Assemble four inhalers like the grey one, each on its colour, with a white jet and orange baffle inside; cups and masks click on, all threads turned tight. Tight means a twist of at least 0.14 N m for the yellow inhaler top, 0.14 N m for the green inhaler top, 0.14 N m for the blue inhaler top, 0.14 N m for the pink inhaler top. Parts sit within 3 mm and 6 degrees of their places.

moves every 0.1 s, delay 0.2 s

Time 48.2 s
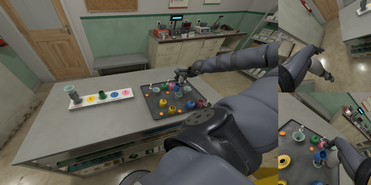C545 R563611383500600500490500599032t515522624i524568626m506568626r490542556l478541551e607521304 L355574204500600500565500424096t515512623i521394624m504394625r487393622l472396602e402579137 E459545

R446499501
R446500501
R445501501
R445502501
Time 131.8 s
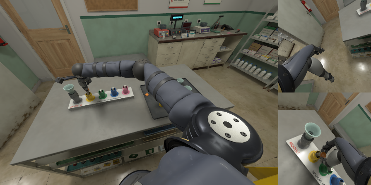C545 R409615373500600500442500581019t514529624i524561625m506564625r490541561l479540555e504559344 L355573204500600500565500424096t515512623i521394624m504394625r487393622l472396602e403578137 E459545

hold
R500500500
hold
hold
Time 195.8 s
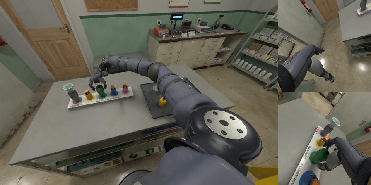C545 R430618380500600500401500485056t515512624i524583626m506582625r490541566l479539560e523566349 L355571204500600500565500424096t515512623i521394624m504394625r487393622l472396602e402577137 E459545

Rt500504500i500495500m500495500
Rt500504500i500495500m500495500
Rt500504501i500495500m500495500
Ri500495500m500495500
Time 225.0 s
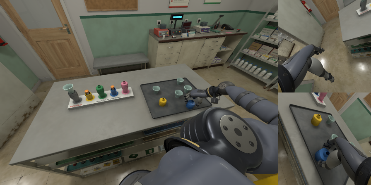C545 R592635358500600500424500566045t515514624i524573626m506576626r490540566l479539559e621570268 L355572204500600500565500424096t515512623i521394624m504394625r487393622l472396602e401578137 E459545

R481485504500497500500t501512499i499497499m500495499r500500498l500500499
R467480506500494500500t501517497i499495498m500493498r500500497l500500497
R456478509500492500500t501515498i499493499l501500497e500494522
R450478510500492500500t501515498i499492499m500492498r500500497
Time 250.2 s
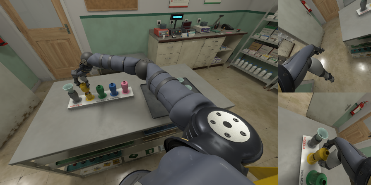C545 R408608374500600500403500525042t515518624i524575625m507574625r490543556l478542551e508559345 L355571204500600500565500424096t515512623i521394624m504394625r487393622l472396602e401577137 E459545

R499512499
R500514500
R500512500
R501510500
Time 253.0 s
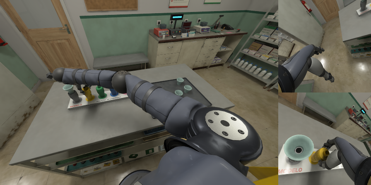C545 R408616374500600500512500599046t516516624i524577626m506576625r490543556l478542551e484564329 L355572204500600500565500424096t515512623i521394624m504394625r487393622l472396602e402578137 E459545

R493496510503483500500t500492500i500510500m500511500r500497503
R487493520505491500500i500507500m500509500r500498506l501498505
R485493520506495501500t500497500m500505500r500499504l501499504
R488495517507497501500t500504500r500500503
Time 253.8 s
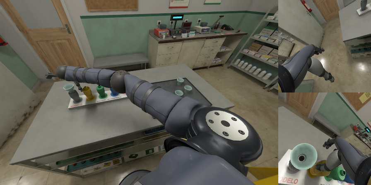C545 R402613385497599514486486598067t523505624i524586626m507586625r490540563l478539559e484564329 L355572204500600500565500424096t515512623i521394624m504394625r487393622l472396602e402578137 E459545

R520501510500496499500t487506500r500500502e524498520
R521501502499495499500t485498500r500500502
R519502493500495500500t487493500
R513502487500496500500t492490500 L501499499
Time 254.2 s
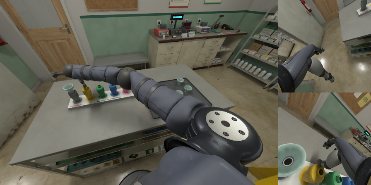C545 R408613389497599515482485597053t515518624i524586626m507586625r490540565l478539560e492563336 L355572204500600500565500424096t515512623i521394624m504394625r487393622l472396602e402577137 E459545

R506502483500496500500t496489500
R500501482499496500500t501490500
R495501483499496500500t504491500
R490501485500496500500t506493500
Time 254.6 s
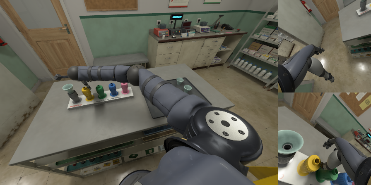C545 R411613382496599514475485596064t505508624i524586626m507586625r490540566l478539560e499564341 L355571204500600500565500424096t515512623i521394624m504394625r487393622l472396602e401577137 E459545

R485501489500496500500t508496500
R481500494500496500500t510499501
R481500502500497500500t510503501
R483500509500497500500t509506501
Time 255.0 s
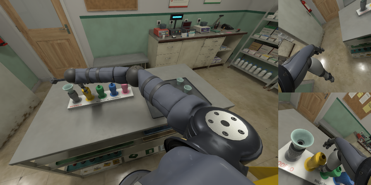C545 R405614378495599514470485594072t510500623i524586626m507586625r490540566l478539560e496565339 L355571204500600500565500424096t515512623i521394624m504394625r487393622l472396602e401577137 E459545

R487500514500497500500t505508501
R493500517501497500500t501510501
R501500519501496500500t498510500
R507500519500496500500t495510500
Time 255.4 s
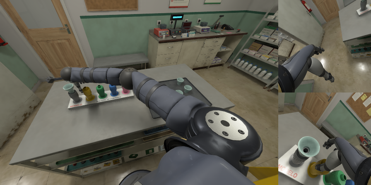C545 R400614382495599513465486593069t522502624i524586626m507586625r490540566l478539560e490564335 L355572204500600500565500424096t515512623i521394624m504394625r487393622l472396602e402577137 E459545

R513501517500497500500t492507500
R518500513501497500500 L502499502
R521500505500496500500t487497500e525498517
R520502497500495500500t487491500
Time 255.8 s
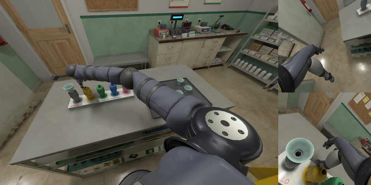C545 R404613388494599514460485590052t522519624i524586626m507586625r490540566l478539560e494565337 L355572204500600500565500424096t515512623i521394624m504394625r487393622l472396602e402577137 E459545

R515502489500495500500t489487500 L501499499
R509502483500495500500t494485500 L500500497
R502502481500496500500t499486499
R497501481500496500500t503489499
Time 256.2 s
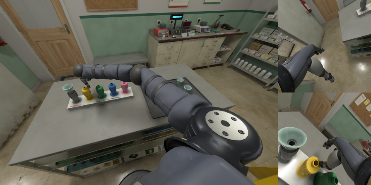C545 R408614384493599513455485588059t507512624i524586626m507586625r490540566l478539560e503564343 L355571204500600500565500424096t515512623i521394624m504394625r487393622l472396602e401577137 E459545

R491500483499496500500t506492500
R487500487499496500500t508497501
R483500493500497500500t508500501
R482501499500497500500t508504501
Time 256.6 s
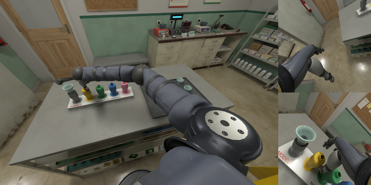C545 R405614377492599512449485585072t510499623i524586626m507586625r490540566l478539560e503565342 L355571204500600500565500424096t515512623i521394624m504394625r487393622l472396602e401578137 E459545

R482501505500496500500t506507501
R486501512501496500500t504508501
R492501517501497500500t501510500
R499500520500497500500t498511500 L500499502
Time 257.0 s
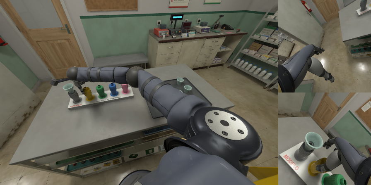C545 R398614379492599512444485582072t519499624i524586626m507586625r490540566l478539560e496565339 L355571204500600500565500424096t515512623i521394624m504394625r487393622l472396602e402578138 E459545

R505500520500496500500t494510500
R511500518501496500500t491507500
R518500514501497500500t489502500e517499511 L502499501
R521500507500496500500t487496500e521498514
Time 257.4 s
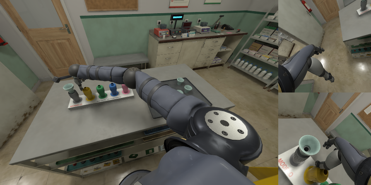C545 R399614385491599512441485579056t524515624i524586626m507586625r490540566l478539560e496565338 L355572204500600500565500424096t515512623i521394624m504394625r487393622l472396602e402577137 E459545

R521502499500496500500t489490500
R517503492499495499500t492486500
R510502486498495498500t497485500 L500500498
R506503484496496496500t501486500
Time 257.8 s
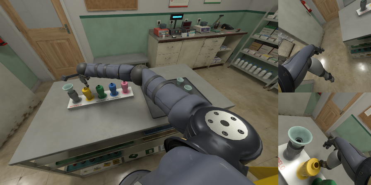C545 R406614385491599511435486575058t508513624i524586626m507586625r490540566l478539560e504565343 L355571204500600500565500424096t515512623i521394624m504394625r487393622l472396602e401577137 E459545

R509502493495497495500t504490500
R512502500495497495500t506493500
R506502489495497496500t505500501
R496502473495494496500t504504501
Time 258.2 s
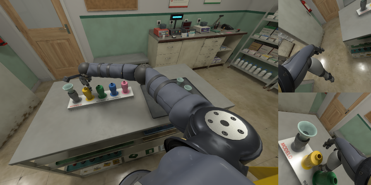C545 R410615382496600505431494573070t511502624i524586626m507586625r490540566l478539560e508565345 L355571204500600500565500424096t515512623i521394624m504394625r487393622l472396602e401577138 E459545

R493501476497483497500t503506501
R496500490499474498500
R500500500500481500500e505499502
R502500502500492501500
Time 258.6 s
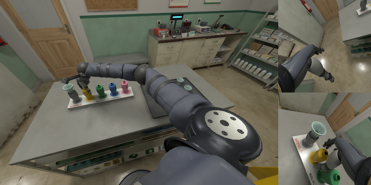C545 R408616374500600500415500552065t515506625i524586626m507586625r490540566l478539560e508566345 L355571204500600500565500424096t515512623i521394624m504394625r487393622l472396602e402577138 E459545

hold
R500500500
hold
R500500500500498500500
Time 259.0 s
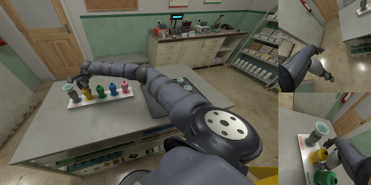C545 R408616374499600500413500549065t515507625i524586626m507586625r490540566l478539560e508565345 L355571204500600500565500424096t515512623i521394624m504394625r487393622l472396602e401577137 E459545

R501500500500486499500
R501500501500475500500
R500500500500481501500
R500500500500492500500
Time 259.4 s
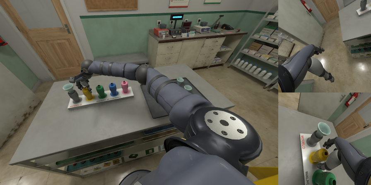C545 R408616374500600500405500532065t515507625i524586626m507586625r490540566l478539560e508566344 L355571204500600500565500424096t515512623i521394624m504394625r487393622l472396602e401577137 E459545

hold
R500499500500500500500
hold
hold
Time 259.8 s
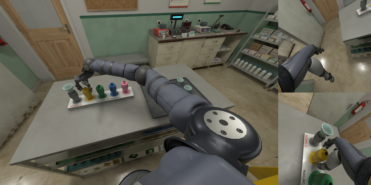C545 R408616374500600500403500525065t515507625i524586626m507586625r490540566l478539560e507567344 L355571204500600500565500424096t515512623i521394624m504394625r487393622l472396602e401578137 E459545

hold
R500505500t500503500i500496500m500495500
R500510500
Rt500504500i500496500m500495500
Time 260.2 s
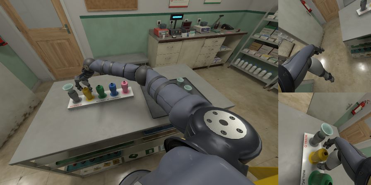C545 R408617374500600500403500525064t515507625i524586626m507585625r490540566l478539560e507567344 L355571204500600500565500424096t515512623i521394624m504394625r487393622l472396602e401577137 E459545

Rt500503500i500495500m500495500
R500500500t500504500i500495500m500495500
Ri500495500m500495500
Rt500504500i500495500m500495500
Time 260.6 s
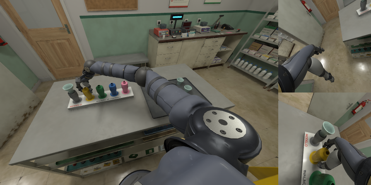C545 R408619374500600500403500525053t515511625i524580626m506579625r490540566l478539560e507568344 L355571204500600500565500424096t515512623i521394624m504394625r487393622l472396602e401577137 E459545

Rt500504500i500494500m500498500
Rt500504500i500494500m500500499
R501500500500503500500t500505500i500499500m500501500
R501500500500516500500t500500499i500498500m500499500e503505500
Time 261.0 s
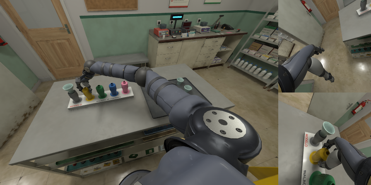C545 R408619374500600500403500526045t515516625i524575626m506576625r490540566l478539560e507568344 L355571204500600500565500424096t515512623i521394624m504394625r487393622l472396602e401577137 E459545

R501500500500531500500t501506499i499495499m500495499r500500499l500500499e502511498
R501500500500541500500t501512498i499490498m500492498r500500497l501500497
R500500500500545500500t502517497i498488497m500491497
R500500500500543500500i498489498r500500497l501501497
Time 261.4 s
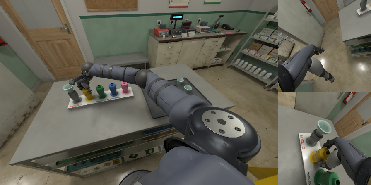C545 R408619374500600500425500566042t513517624i525574626m507576625r490540564l479539558e507571343 L355571204500600500565500424096t515512623i521394624m504394625r487393622l472396602e401578137 E459545

R501499501500539500500t505517497i498489498m499490498r500500497l501501497
R503499502500536499500t507517497 L501499501
R503499501500534499500r500500497l500500498
R504500501500525500500t509516497r500500497l500500498
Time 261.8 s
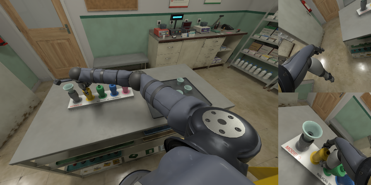C545 R408619374500600500471500596041t511519624i525572625m507576625r491540561l479540555e498570338 L355572204500600500565500424096t515512623i521394624m504394625r487393622l472396602e402577137 E459545

hold
R506500501500504499500t512516498m499487497r499501498l500501498
R505500502
Rt513516498r499501498
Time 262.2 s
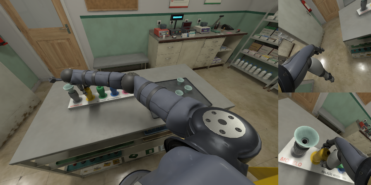C545 R408619374499600500485500599040t510519623i527572625m507577626r491540558l479540553e493570335 L355572204500600500565500424096t515512623i521394624m504394625r487393622l472396602e402577137 E459545

R504500501500502500500t512515498i497492498m499489497r500501499
Rt505507500i498496500m499495499
R504499501t499500500i500501500m500501500r500500501
Rt500498500i500502500m500502500 L502499499
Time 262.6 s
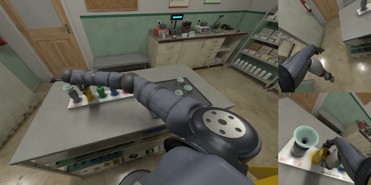C545 R408619374500600500486499599041t510518624i527572625m507576626r490541557l479541552e492570335 L355572204500600500565500424096t515512623i521394624m504394625r487393622l472396602e402577137 E459545

R503498500t499497500i500502500m500504500
R506490500t499497500i500503500m500505500e505492506
R511479501t501492500i499511500m500509500r500500502l500499502
R525474504t503484500i498521499m500515500r500498503l501498503
